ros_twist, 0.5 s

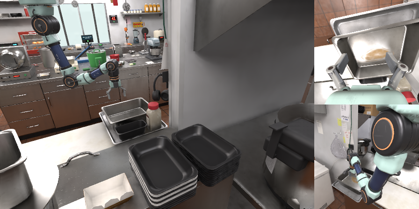R 146 336 1072, 0 0 -100, 0 100 0, 96. Base. Camera 1331 225 1580, -85 29 -45, 34 94 -4

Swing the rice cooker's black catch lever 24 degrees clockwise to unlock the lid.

twist: {linear: {x: 0.000, y: 0.000, z: 0.029}, angular: {x: 0.00, y: 0.00, z: 0.00}}
gripper: {position: 0.096}
cmd_vel: {linear: {x: 0.000, y: 0.000}, angular: {z: 0.000}}
